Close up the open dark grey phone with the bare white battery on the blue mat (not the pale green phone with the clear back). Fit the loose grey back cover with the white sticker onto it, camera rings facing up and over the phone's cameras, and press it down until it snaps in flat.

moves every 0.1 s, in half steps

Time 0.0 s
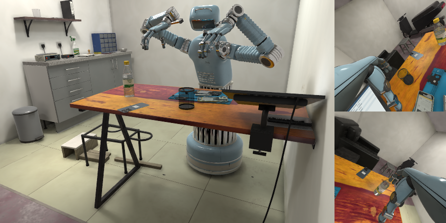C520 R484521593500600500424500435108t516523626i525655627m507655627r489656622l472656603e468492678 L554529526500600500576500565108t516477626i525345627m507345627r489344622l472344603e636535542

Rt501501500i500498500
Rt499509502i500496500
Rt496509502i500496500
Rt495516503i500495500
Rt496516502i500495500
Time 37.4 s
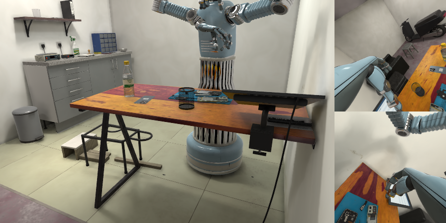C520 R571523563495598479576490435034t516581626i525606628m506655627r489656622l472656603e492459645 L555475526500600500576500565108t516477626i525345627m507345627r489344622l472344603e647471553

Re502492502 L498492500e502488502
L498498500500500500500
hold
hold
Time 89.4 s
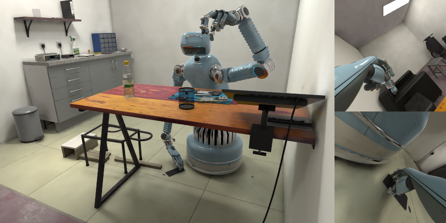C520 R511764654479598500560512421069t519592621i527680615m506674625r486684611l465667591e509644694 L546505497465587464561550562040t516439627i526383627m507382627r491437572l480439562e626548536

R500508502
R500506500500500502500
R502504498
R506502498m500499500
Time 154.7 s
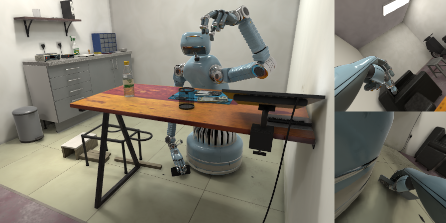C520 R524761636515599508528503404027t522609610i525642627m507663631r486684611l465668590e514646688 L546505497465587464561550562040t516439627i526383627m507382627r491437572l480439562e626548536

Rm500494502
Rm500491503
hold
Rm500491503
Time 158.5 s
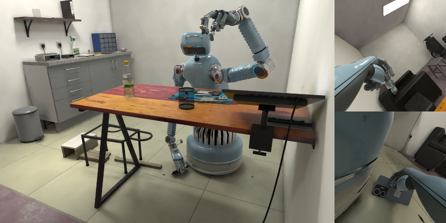C520 R524761636515599508527503404000t523611609i527612629m507631636r486684611l465667590e514646689 L546505497465587464561550562040t516439627i526383627m507382627r491437572l480439562e626548536

R500488500
R500484500
R500480502
R500478500
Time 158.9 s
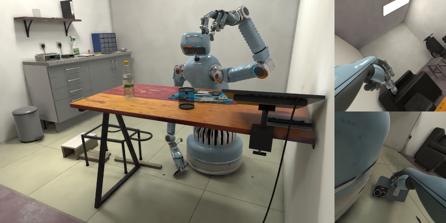C520 R524758636515599508528504404000t523611609i527611629m507631636r486684611l465668590e512644695 L546505497465587464561550562040t516439627i526383627m507382627r491437572l480439562e626548536

R500478500
R500484500
R500490500
hold
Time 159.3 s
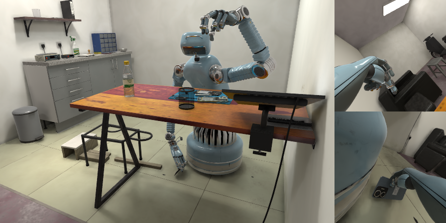C520 R524754636515599508528504404000t523611609i527611629m507631636r486684611l465668590e510642700 L546505497465587464561550562040t516439627i526383627m507382627r491437572l480439562e626548536

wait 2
R500498500 L500500500
R500494500
R500490500e492490498 Le506498502
R498486498e494484494 Le508496502
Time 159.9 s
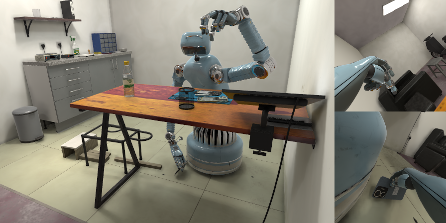C520 R524753636515598508527503404000t523611608i527611629m507631636r486684611l465668590e509641700 L546506497465587464561550562040t516439627i526383627m507382627r491437572l480439562e626548536

R496482498e498482496 L500500502e510496502
R500480498e500480498 Le512496503
R498476500e500474498 L500502500e514494505
R498472500e502470498 Le514492505
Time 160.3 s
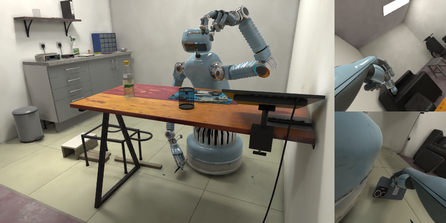C520 R524748636515599508527503404000t523611608i527611629m507631636r486684611l465668590e509637700 L546506497465587464561550562040t516439627i526383627m507382627r491437572l480439562e628547537

R500468500e504468498 L500502500e516492505
R500466500e504464498 Le518490507
R500462500e504462496 Le518488509
R500460500e504460496 Le518486509
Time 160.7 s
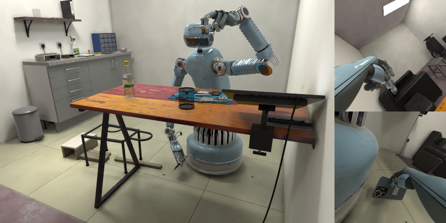C520 R523741636515599508528503404000t523611608i527611629m507631636r486684611l465668590e510629699 L546506497465587464561550562040t516439627i526383627m507382627r491437572l480439562e632544539

R500458500e504458498 Le518486509
R502458500e504458500 Le517486511
R502456500e502458502 Le517486511
R502456500e502456504 Le515486511
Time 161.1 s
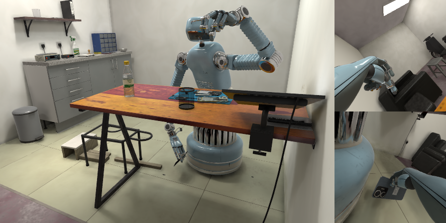C520 R523731636515599508528503404000t523611608i527611629m507631636r486684611l465668590e511620700 L546506497465587464561550562040t516439627i526383627m507382627r491437572l480439562e636541541

R500456502e502456504 Le515486511
R500458502e504458502 Le515484511
R500460500e504458498 Le515484513
R502462500e506460496 Le515484513
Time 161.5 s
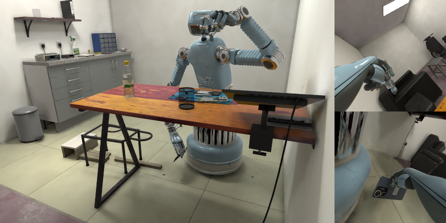C520 R523722636515599508527504404000t523611608i527611629m507631636r486684611l465668590e511611700 L546506497465587464561550562040t516439627i526383627m507382627r491437572l480439562e639538543

R500462500e508460494 Le513484513
R502462500e508460494 Le513484513
R500462500e508460494 L502498502e513484513
R500464502e510462490 Le513482513
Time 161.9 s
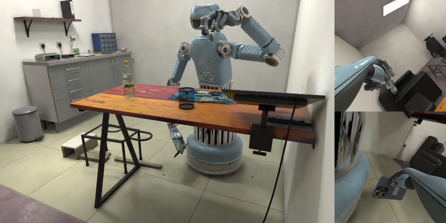C520 R524713636515599508528503404000t523611608i527611629m507631636r486684611l465668590e513602699 L546506497465587464561550562040t516439627i526383627m507382627r491437572l480439562e642534546

R502468502e515462485 Le511482513
R502472500e519466477 L500498500e511482513
R500476500e513470483 Le510486510
R500478500e506476492 L500498502e506490508
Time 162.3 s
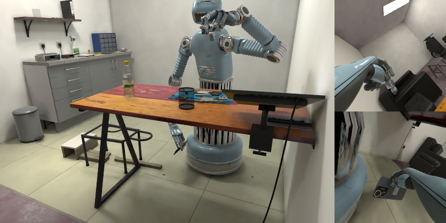C520 R524707636515599508527503404000t523611608i527611629m507631636r486684611l465668590e516595695 L546506497465587464561550562040t516439627i526383627m507382627r491437572l480439562e645530548

R502482500502500500500e502482498 Le504494506
R502486502e502486498
R500490502e502490498 L502496500
Re500496498
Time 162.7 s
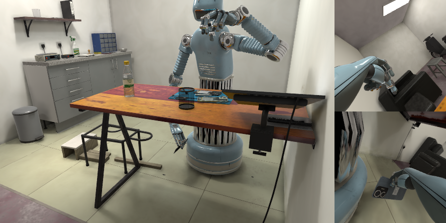C520 R524704636515598509527504404000t523611608i527611629m507631636r486684611l465668590e517591694 L546505497465587464561550562040t516439627i526383627m507382627r491437572l480439562e646529549

R500498500
hold
L500498502
hold
hold
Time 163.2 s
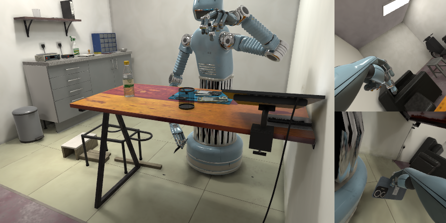C520 R524704637515598509527504404000t523611608i527611629m507631636r486684611l465668590e517591695 L546506497465587464561550562040t516439627i526383627m507382627r491437572l480439562e646529549

R494496506498498500500
R485490513496494502500
R477484521494488504500
R475478527492484504500
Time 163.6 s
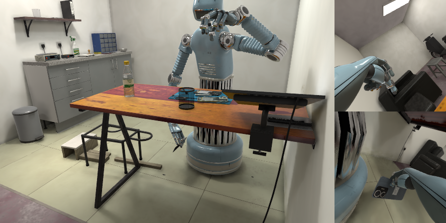C520 R521702639513599507532502405000t523611608i527611629m507631636r486684611l465668590e515590697 L546505497465587464561550562040t516439627i526383627m507382627r491437572l480439562e646529549

R466470534492482506500
R460464540490478508500
R454454548488472509500
R449446552488470509500
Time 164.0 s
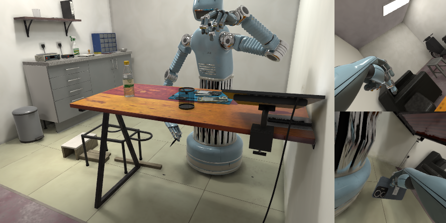C520 R513694647507600501548497412000t523611608i527611629m507631636r486684611l465668590e507585706 L546505497465587464561550562040t516439627i526383627m507382627r491437572l480439562e646529549

R447440556488468509500
R447436554488466509500
R449432552488466507500
R452430550490468508500
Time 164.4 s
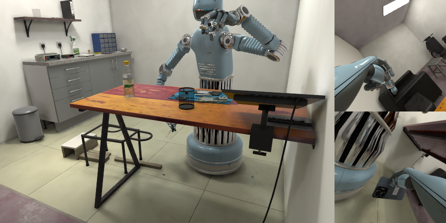C520 R501680659500600492568494427000t523611608i527611629m507631636r486684611l465668590e496574715 L546505497465587464561550562040t516439627i526383627m507382627r491437572l480439562e646529549

R452428548490468510500
R452426546490468510500
R454422542490468508500
R456420540490468508500
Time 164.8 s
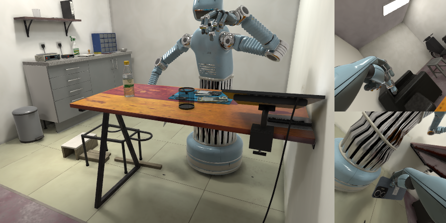C520 R491664669496599484584495446000t523611608i527611629m507631636r486684611l465668590e488561723 L546505497465587464561550562040t516439627i526383627m507382627r491437572l480439562e646529549

R458418538490466510500
R458416534490466510500
R460414532490468508500
R462414530490468508500
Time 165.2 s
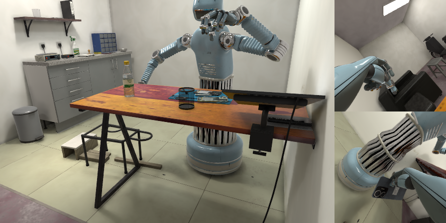C520 R483648675494597476594498467000t523611608i527611629m507631636r486684611l465668590e482547728 L546505497465587464561550562040t516439627i526383627m507382627r491437572l480439562e646529549

R465412526490468510500
R467412524490466510500
R469412521490466510500
R471414519490468510500
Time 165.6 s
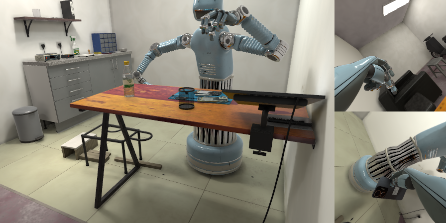C520 R475626681494594465600504494000t523611608i527611629m507631636r486684611l465668590e479533731 L546505497465587464561550562040t516439627i526383627m507382627r491437572l480439562e646529549

R473416515490468510500
R475418513491468512500
R479420511491468512500
R482422507490466510500
